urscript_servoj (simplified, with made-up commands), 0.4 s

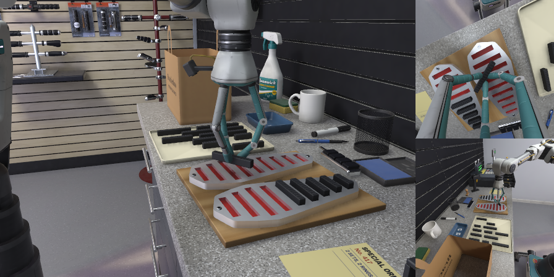R joints 126 45 -117 110 110 -80 14, 570 -210 65, -1 0 -100, 71 70 0, 13, tips 0 -12 199, 10 8 199, -11 8 199. Torso joints 293. Base. Camera 432 -833 323, 13 94 -33, 99 -14 -1
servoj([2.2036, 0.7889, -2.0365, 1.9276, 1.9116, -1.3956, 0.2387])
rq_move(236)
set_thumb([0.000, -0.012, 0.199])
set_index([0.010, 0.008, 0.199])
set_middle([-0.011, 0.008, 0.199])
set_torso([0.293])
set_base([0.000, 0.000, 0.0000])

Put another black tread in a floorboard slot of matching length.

servoj([2.2125, 0.8411, -2.1100, 1.7414, 1.9128, -1.4164, 0.4832])
rq_move(255)
set_thumb([0.000, 0.004, 0.193])
set_index([0.004, -0.002, 0.196])
set_middle([-0.004, -0.002, 0.195])
